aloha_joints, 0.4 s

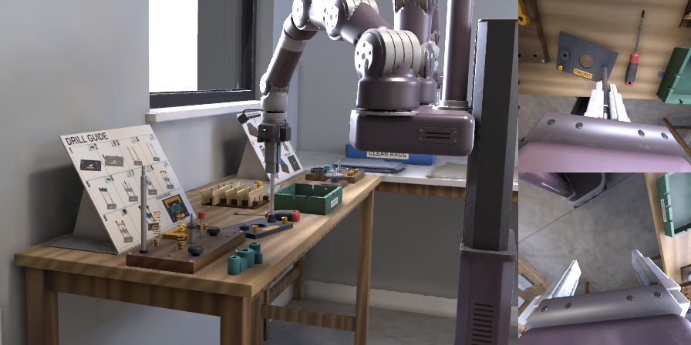R joints 92 2 19 126 0 32 13, 51 -462 305, 0 0 -100, 96 -27 0, 94. L joints -46 58 9 71 0 42 -142, 411 -174 158, 0 0 -100, -14 -99 0, 11. Torso joints 868. Base. Camera -137 1480 407, 33 -93 -15, -94 -34 2
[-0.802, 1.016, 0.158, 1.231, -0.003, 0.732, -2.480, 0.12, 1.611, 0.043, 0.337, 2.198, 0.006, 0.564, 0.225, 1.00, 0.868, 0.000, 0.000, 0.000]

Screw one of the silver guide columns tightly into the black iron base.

[-0.804, 1.015, 0.166, 1.230, -0.012, 0.723, -2.887, 0.24, 1.611, 0.042, 0.337, 2.198, 0.006, 0.564, 0.225, 1.00, 0.868, 0.000, 0.000, 0.000]
